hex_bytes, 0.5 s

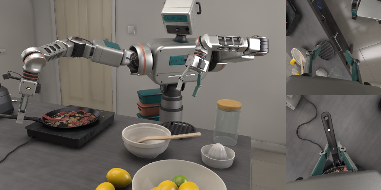R -516 443 1068, -27 95 -12, -39 0 92, 26. L 233 381 1318, -32 91 -26, 85 40 35, 96. Camera 1387, 1 29 96, 100 -2 0

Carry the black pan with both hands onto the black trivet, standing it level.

6B1B2579A6C77EEC02FFF7EB5DDA09A4D74E7E7C73
